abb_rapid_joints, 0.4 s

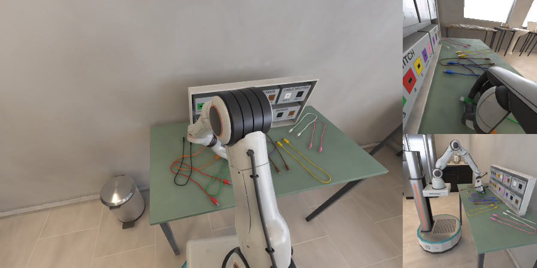R joints -13 32 111 -75 68 157, 621 -63 7, 43 -19 -89, -39 -92 1, 0, tips 25 50 154, 26 80 156, 9 61 92, -14 58 82, -30 58 74. Torso joints 461. Base. Camera 23 149 731, 71 -7 -70, -10 -100 0
MoveAbsJ [-13.2,31.6,111.2,-75.2,68.4,156.9], vmax, fine, tool0;
g_MoveTo 0.0;
Set_thumb [25.0,50.0,153.7];
Set_index [26.3,80.5,156.4];
Set_middle [9.1,61.4,92.1];
Set_ring [-14.1,58.1,82.2];
Set_little [-30.4,57.9,74.4];
Set_torso [460.8];
Set_base [0.0,0.0,0.0];

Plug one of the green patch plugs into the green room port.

MoveAbsJ [-13.2,26.9,111.3,-74.1,71.7,151.5], vmax, fine, tool0;
Set_thumb [26.0,61.9,148.7];
Set_index [28.3,68.5,150.4];
Set_middle [9.1,64.2,88.4];
Set_ring [-14.3,60.4,78.9];
Set_little [-30.7,59.4,71.3];
Set_base [0.1,0.1,0.0];
